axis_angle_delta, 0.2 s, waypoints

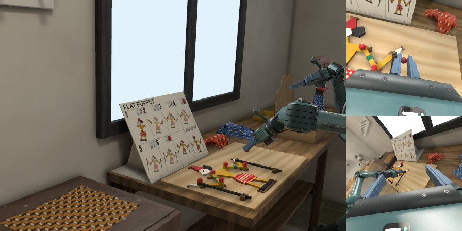R 348 -213 319, 68 67 -29, 56 -73 -40, 110. L 491 115 80, 67 -16 -73, -23 -97 0, 16. Base. Camera 194 1544 514, 39 -89 -22, -91 -41 4

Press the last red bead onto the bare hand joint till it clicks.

right position: 0.0 0.0 0.0
left position: 1.5 2.4 -1.4; rotation: 0.64 -0.55 0.53 0.1; gripper: 0.0
base: 0.0 0.0 0.0
